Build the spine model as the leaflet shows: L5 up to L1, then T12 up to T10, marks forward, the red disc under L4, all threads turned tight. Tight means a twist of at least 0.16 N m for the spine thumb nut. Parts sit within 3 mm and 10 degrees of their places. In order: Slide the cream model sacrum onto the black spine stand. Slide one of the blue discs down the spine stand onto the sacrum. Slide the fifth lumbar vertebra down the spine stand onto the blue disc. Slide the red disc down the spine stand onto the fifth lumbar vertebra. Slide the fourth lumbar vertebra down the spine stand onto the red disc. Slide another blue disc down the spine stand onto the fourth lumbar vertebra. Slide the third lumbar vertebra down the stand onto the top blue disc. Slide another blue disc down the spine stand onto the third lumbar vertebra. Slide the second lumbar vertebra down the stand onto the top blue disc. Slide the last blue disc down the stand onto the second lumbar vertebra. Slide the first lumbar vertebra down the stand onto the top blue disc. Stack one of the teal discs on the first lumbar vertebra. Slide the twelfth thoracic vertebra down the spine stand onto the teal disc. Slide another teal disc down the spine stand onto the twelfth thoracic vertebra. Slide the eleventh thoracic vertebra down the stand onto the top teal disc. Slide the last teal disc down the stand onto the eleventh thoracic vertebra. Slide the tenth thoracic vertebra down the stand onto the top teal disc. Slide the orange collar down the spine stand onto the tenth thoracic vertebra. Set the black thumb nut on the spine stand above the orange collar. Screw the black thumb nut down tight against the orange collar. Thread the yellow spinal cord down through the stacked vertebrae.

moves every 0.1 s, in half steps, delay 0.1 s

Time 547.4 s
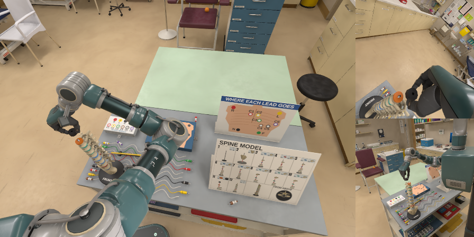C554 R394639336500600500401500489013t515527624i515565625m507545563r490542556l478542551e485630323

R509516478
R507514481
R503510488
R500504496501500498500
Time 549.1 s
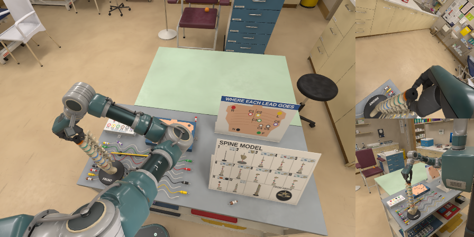C554 R396645332500600500401500489013t515527624i515565625m507545563r490542556l478542551e489633320

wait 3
Rt501518495i502483495
Rt501507498i501493498m500500501r500500501l500500501
Rt500496500i500504500m500500502r500499502l500499502
Rt498495500i503504500m500500503r500499503
Rt492498500i508502500m500500503l501499502
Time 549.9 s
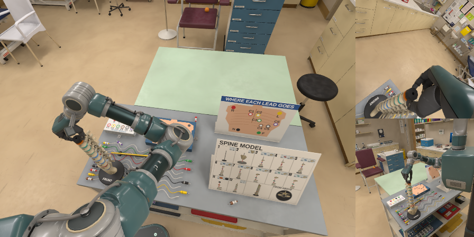C554 R396645332500600500401500489016t515525624i515567625m507544565r490541558l478541552e489633320

Rt486503500i513497500r500500502
Rt485507500i513493500m500500502
Rt491508500i508492500r500500501l500500501
Rt501511500i500490499r500500501
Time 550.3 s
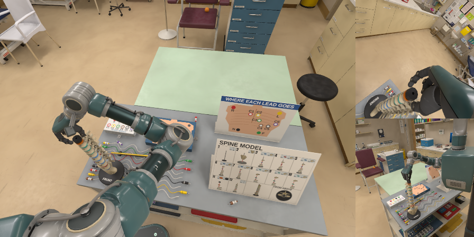C554 R396645332500600500401500489011t499528624i530564626m507544568r490541560l479540554e489633320

Rt510514499i494486496m500500501r500500501l500500501
Rt513515498i491484495r500500501
Rt514510499i492487496m500500501
Rt514510498i492487495r500500501
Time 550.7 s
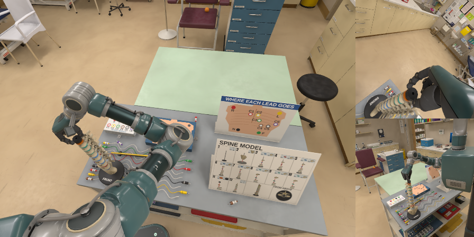C554 R396645332500600500401500489004t501533625i530560626m507544569r490541561l478540555e489633320

Rt515511497l500500501
Ri493486494m500500501
Rt515514496i493486494
Rt515515495i493485493
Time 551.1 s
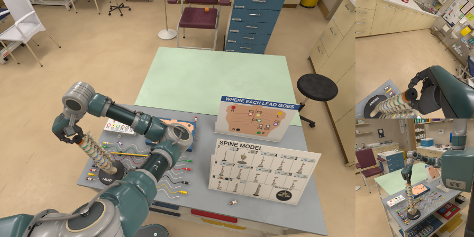C554 R396645332500600500401500489009t505529625i526562626m507544570r490541562l478540556e489633320

Rt514517494i494484493
Rt511518494i496483494
hold
Rt502499500i498501500
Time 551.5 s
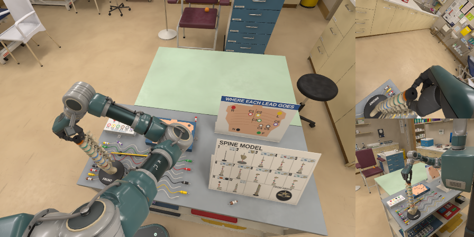C554 R396645333500600500401500489013t516527624i516565626m507544570r490541562l478540556e489633320

Rt501496500i499504500
Rt500496500i499504500
Rt495497500i504502500
Rt487501500i511498500
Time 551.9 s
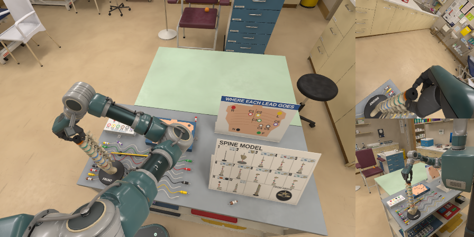C554 R396645332500600500401500489018t517524625i515569626m507544570r490541562l478540556e489633320

Rt483506500i515494500
Rt486508499i513492499
Rt496510500i504491499
Rt507513499i496487497
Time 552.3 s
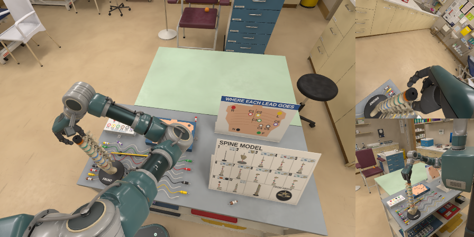C554 R396645332500600500401500489009t498529624i532563625m507544570r490541562l478540556e489633320

Rt512516498i491484495
Rt514510499i492487496l501500500
hold
Rt514510498i493488495
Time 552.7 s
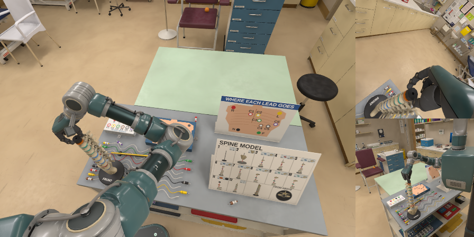C554 R396645332500600500401500489004t502533625i529559626m507544570r490541562l478540556e489633320

Rt514512497i492487494
Rt514513496
Rt514515495i493486494
Rt514516494i494485494
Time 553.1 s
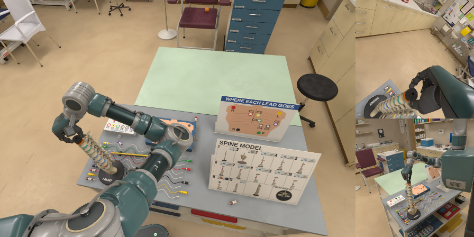C554 R396645332500600500401500489010t506529625i524563626m507544570r490541562l479540556e489633320

Rt513517494i495484494
hold
Rt504500500i498500500
Rt502498500i499503500
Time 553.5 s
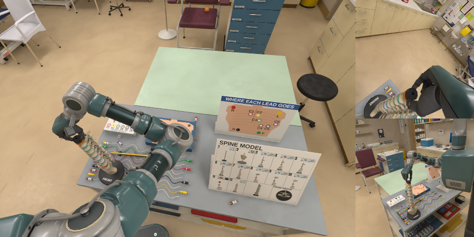C554 R396645333500600500401500489014t516526625i515565626m507544570r490541562l479540556e489633320

Rt501497500i499504500
R497500497t498497499i502502499
Rt490500500i509500500
Rt484504500i514496500
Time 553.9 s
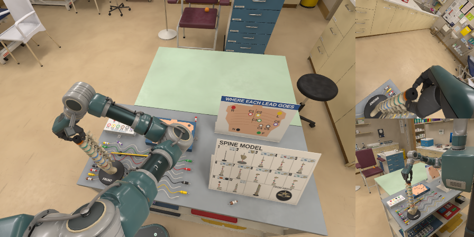C554 R396645332500600500401500489019t515523624i516569625m507544570r490541562l479540556e489633320

Rt484508500i514493500
Rt492509499i508492499
Rt503512499i499489498
Rt511515498i493485496
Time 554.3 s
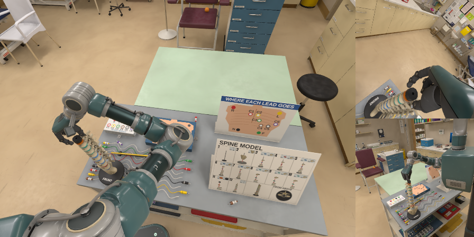C554 R396645332500600500401500489006t499531624i532561625m507544570r490541562l479540556e489633320

Rt512515498i491484495
Rt514510499i493488496
Ri493488495
Rt515511498i493488495
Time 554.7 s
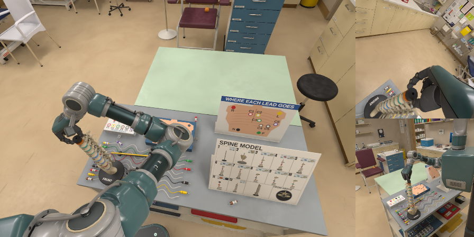C554 R396645332500600500401500489005t502532625i529559626m507544570r490541562l479540556e489633320

Rt514512496i492487494
Rt514514495i492486494
Rt514516495
Rt512517494i495484494
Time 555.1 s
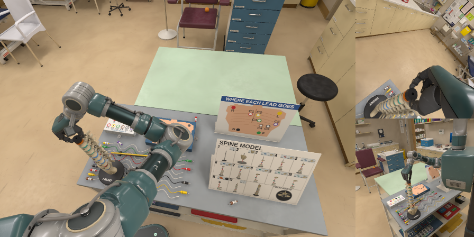C554 R396645332500600500401500489011t509528625i521563626m507544570r490541562l479540556e489633320

Rt511518494
Rt509519494i499483495
Rt502499499i499502500
Rt500496500i499505500
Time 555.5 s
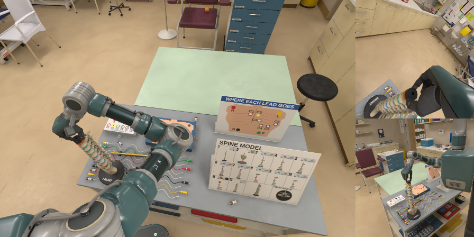C554 R396645333500600500401500489013t517527625i515565626m507544570r490541562l479540556e489633320

Rt499496500i500504500
Rt493498500i506502500
Rt486502500i513498500
Rt483507500i515494500
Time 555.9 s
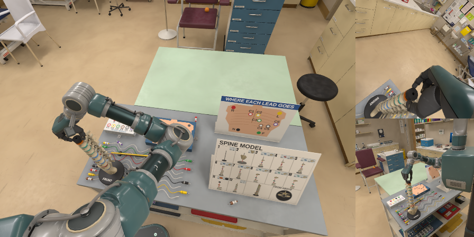C554 R396645332500600500401500489019t512523624i519569626m507544570r490541562l479540556e489633320

Rt488509500i511492500
Rt498511500i502490499
Rt508514499i494486497
Rt513515498i491484495
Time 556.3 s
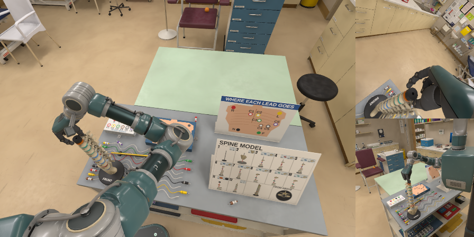C554 R396645332500600500401500489004t499533625i531560626m507544570r490541562l479540556e489633320

Rt515510498i493487495
Ri493487495
Rt515511498
Rt514512497i492487494
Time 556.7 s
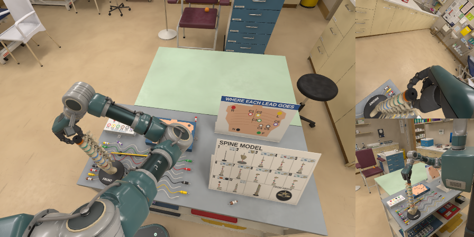C554 R396645333500600500401500489006t502531624i528560626m507544570r490541562l479540556e489633320

Rt515514496i492486494
Rt515515495
Rt514517495i495484494
Rt511518494i496483494
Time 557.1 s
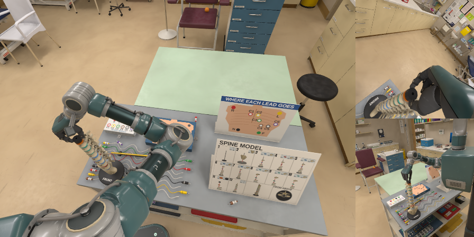C554 R396645333500600500401500489012t510527625i521564626m507544570r490541562l479540556e489633320

Rt510519494
Rt503500499i498501499
Rt501497499i499504499
Rt500496500i499504500
